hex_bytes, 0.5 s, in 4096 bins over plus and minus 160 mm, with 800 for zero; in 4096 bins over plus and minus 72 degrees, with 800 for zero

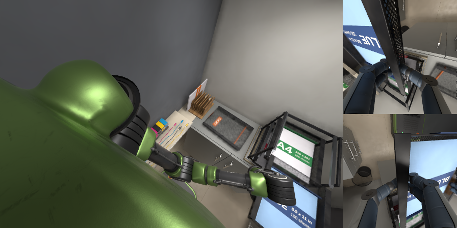R 577 665 -202, -21 91 35, -74 -38 56, 0, tips 0 -6 143, 12 8 144, -12 8 145. L 458 662 38, 62 78 -7, -52 47 71, 1, tips 0 6 144, 12 -11 144, -12 -14 146. Base. Camera 922, 0 84 55, 100 0 0

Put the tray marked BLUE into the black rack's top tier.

80280E7F9800800800FFF8008008008008008008008008008008077F7800800800FFF8007D97E680081B7F280081E7E6800800800
